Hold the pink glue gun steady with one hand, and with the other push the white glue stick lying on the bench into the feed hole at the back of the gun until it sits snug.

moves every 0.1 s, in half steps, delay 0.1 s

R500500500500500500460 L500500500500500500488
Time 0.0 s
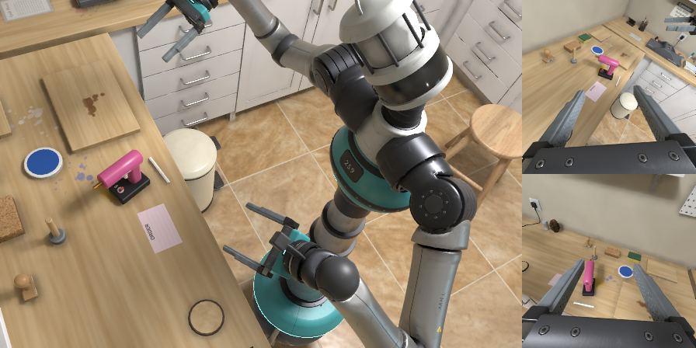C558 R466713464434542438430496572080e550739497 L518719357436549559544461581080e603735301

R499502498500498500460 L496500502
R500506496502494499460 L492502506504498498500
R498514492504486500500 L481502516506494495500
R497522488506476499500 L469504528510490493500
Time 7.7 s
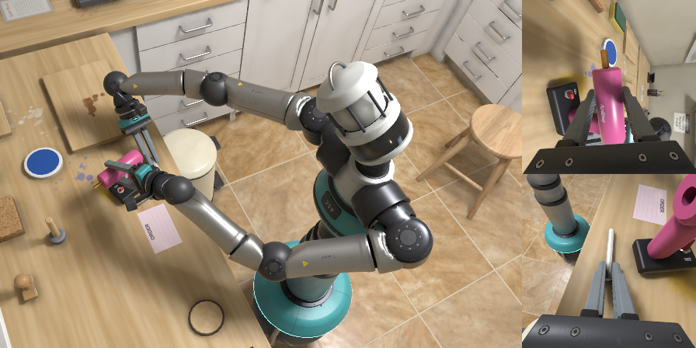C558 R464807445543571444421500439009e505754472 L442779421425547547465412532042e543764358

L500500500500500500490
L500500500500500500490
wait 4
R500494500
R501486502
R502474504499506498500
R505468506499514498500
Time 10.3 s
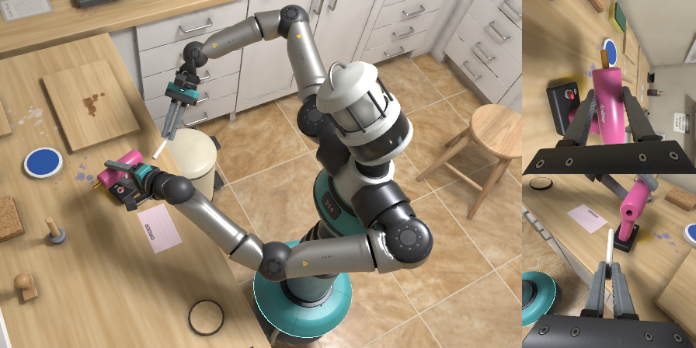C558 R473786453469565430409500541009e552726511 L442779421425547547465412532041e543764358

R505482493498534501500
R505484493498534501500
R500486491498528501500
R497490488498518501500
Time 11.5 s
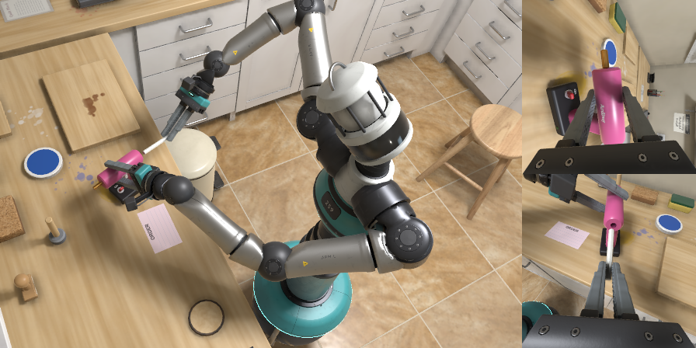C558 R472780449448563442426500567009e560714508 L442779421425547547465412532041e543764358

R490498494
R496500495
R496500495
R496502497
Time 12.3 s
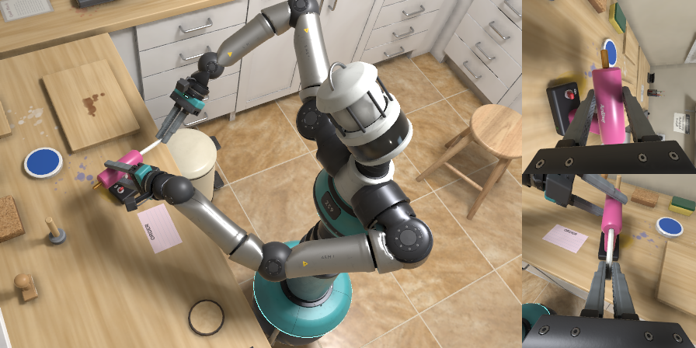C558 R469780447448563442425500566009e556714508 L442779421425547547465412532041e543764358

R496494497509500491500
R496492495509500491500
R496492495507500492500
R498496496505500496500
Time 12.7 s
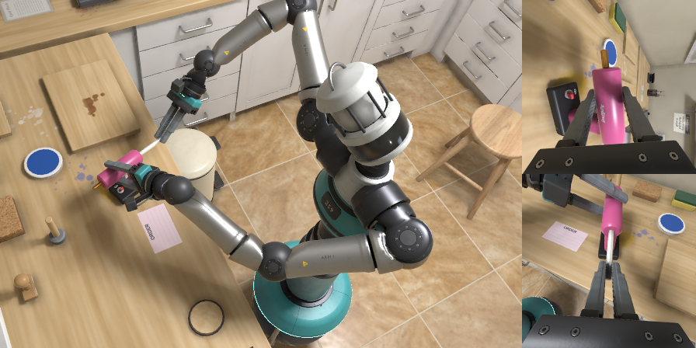C558 R469779446452569446425500566009e553709505 L442779421425547547465412532041e543764358

R499498498
hold
hold
R496500495500500500500
R490500489
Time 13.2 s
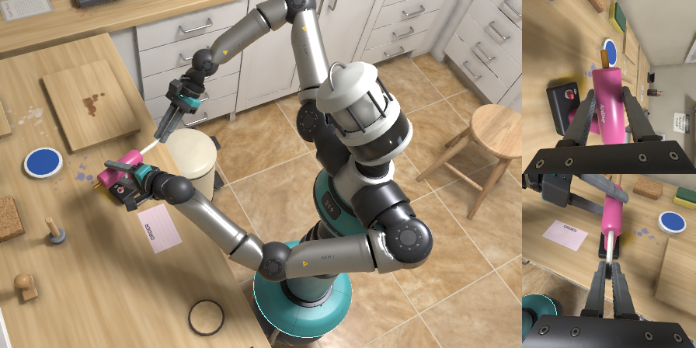C558 R468778446453571447425500566009e552707503 L442779421425547547465412532041e543764358

R485500483
R480500476
R476500474
R476500474
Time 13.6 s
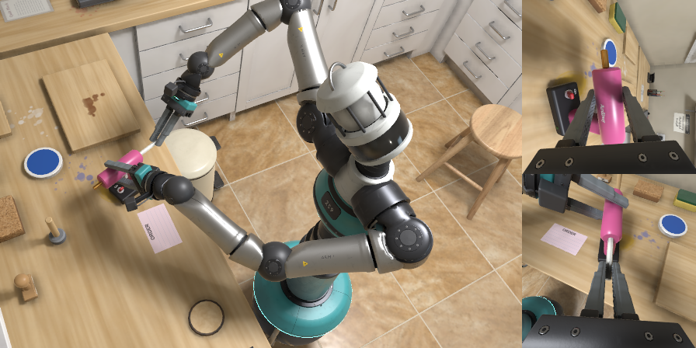C558 R465778443453571447425500566009e548706501 L442779421425547547465412532041e543764358

R478500477500500500500
R482500480
R486500485
R490500489
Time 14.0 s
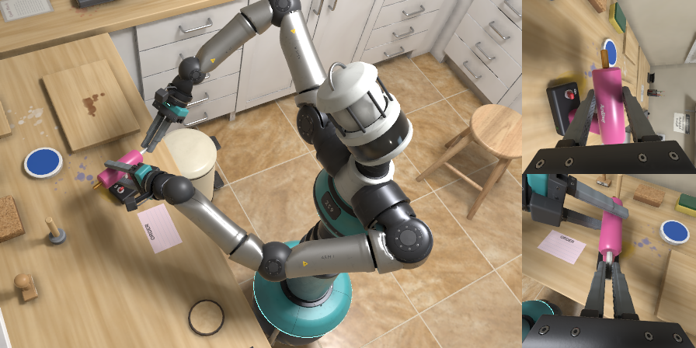C558 R461778437454571447425500566009e542706499 L442779421425547547465412532041e543764358

R492500493
R493500495
hold
hold
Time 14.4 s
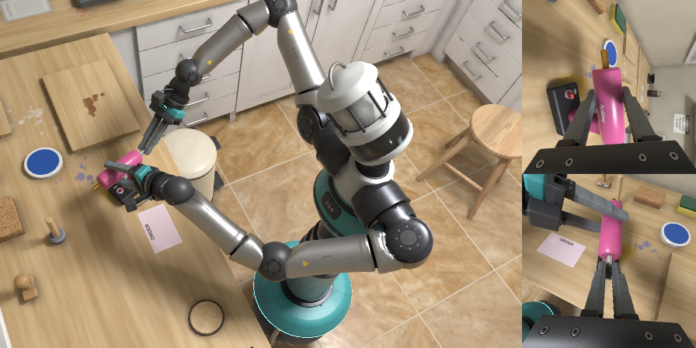C558 R459778436454571447425501566009e540706498 L442779420425547546465412532041e543764358

hold
R498500501
R502500504501500502519 L504500505500502500527
hold
R504500503500500500500
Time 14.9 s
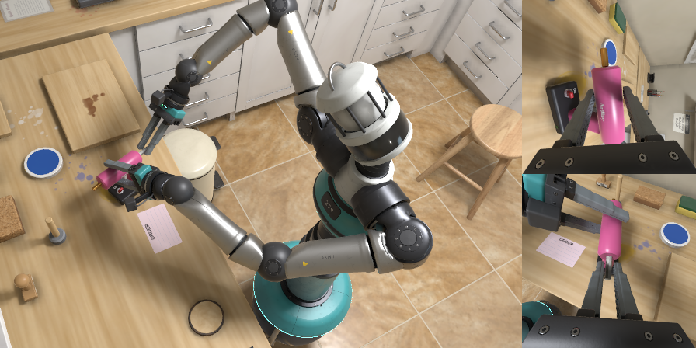C558 R459778436454571447425500566019e540705498 L442779421425547547465412532050e543764358

hold
R500500500
hold
hold
R504494505 L505496497
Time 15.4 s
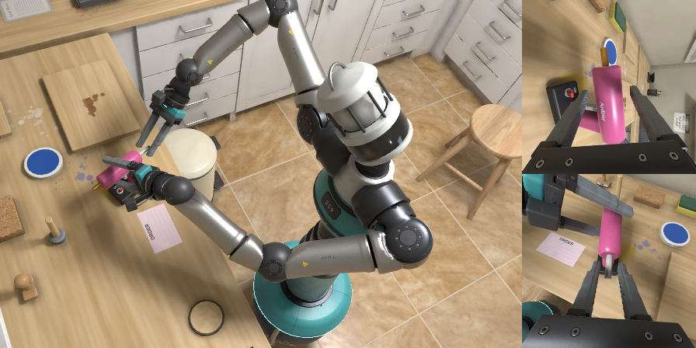C558 R460778436454571447425500566028e540705498 L442779421425547547465412532068e543765357

R509484509 L514490491e501496475
R515466517 L529480482e504494452
R520448524 L543472473
R524434526 L552464469
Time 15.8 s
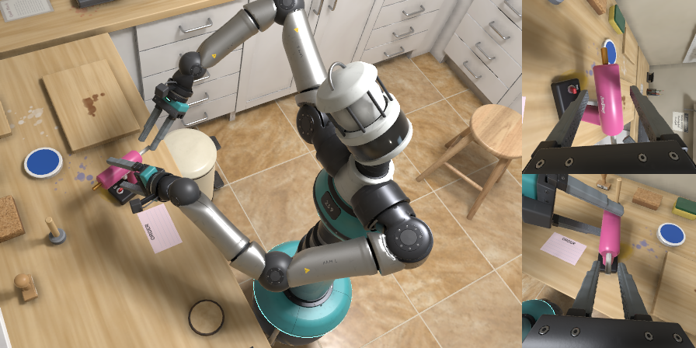C558 R462773439453571447425500566028e544704499 L447776418425547547465412532068e544764352

R524426526 L552454466
R523426525 L547448469
R519430522 L541448474
R511448515 L529460482
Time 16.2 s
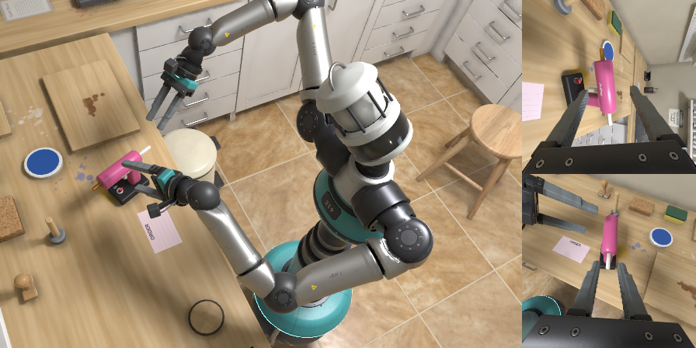C558 R467757445453571447425500566028e556700500 L458766411425547547465412532068e547765340

R506470508 L517476490
R502488504 L507490497
hold
hold
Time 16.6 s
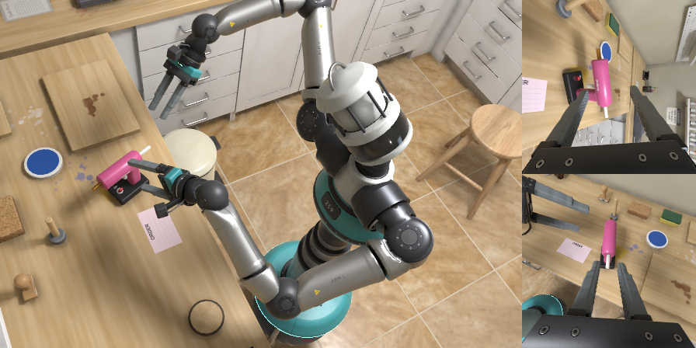C558 R469751446453571447425500566028e560699500 L461762409425547547465412532068e548763336

hold
hold
hold
hold
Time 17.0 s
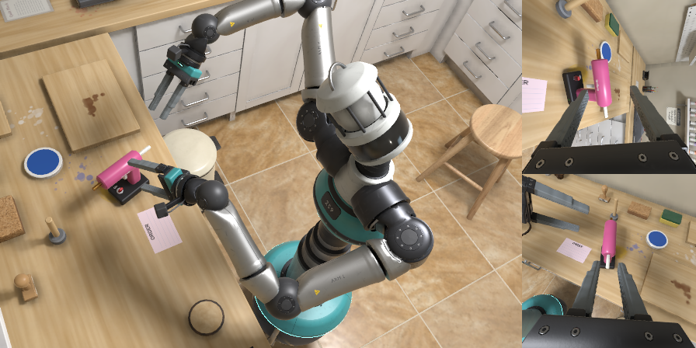C558 R468751446453571447425500566028e560699500 L461762409425547547465412532068e548763336

hold
hold
hold
hold
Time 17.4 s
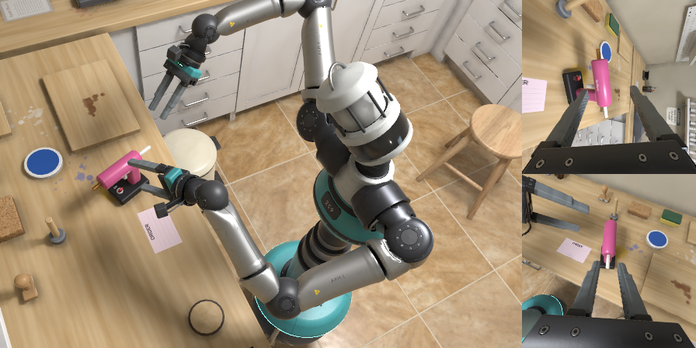C558 R468751446453571447425500566028e560699500 L461762409425547547465412532068e548763336

done
